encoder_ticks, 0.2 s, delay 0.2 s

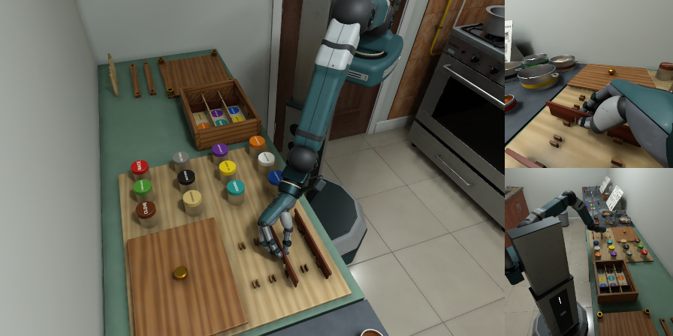R joints 85 65 85 -24 57, 156 -714 53, 54 -41 -73, -60 -80 0, 2, tips 15 37 125, 24 54 126, 7 54 125. Torso joints 750. Base. Camera 342 -1129 767, -39 60 -70, 83 55 1
3018,2787,3015,1771,2695,2,15,37,125,24,54,126,7,54,125,750,0,0,2048

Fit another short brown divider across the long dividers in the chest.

3027,2673,3085,1818,2699,0,16,40,123,24,52,125,7,53,125,750,0,0,2048
